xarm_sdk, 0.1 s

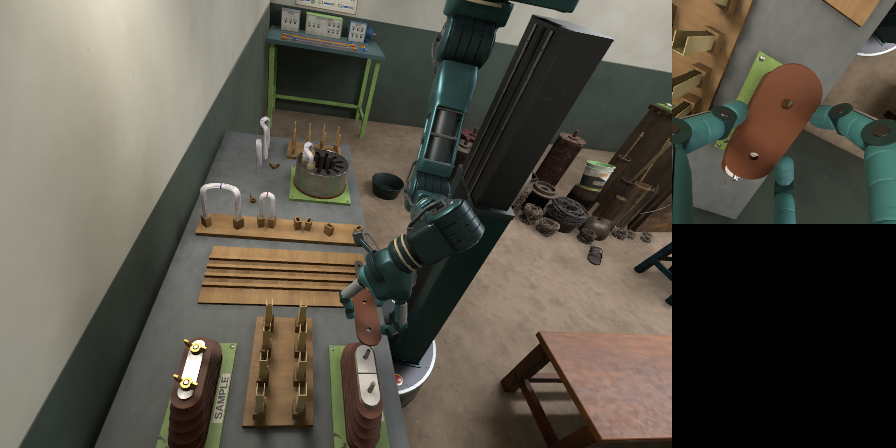R 184 457 176, 0 -1 -100, -99 -17 0, 57, tips 0 -42 153, 29 17 153, -30 17 153. Base. Camera 299 848 699, -2 -77 -64, -98 -10 16
arm.set_servo_cartesian([184.0, 457.4, 175.9, 180.0, -0.4, -80.3])
arm.set_gripper_position(326)
arm.move_thumb(0.0, -42.5, 153.1)
arm.move_index(28.9, 16.7, 153.3)
arm.move_middle(-29.5, 17.0, 152.6)
base.move(0.0, 0.0, 0.0)

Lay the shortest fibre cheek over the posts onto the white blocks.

arm.set_servo_cartesian([171.9, 512.5, 177.7, 180.0, 0.0, -80.3])
arm.set_gripper_position(239)
arm.move_thumb(0.0, -38.6, 152.5)
arm.move_index(27.2, 15.9, 153.0)
arm.move_middle(-29.3, 17.3, 152.5)
base.move(-0.1, 0.0, 0.0)
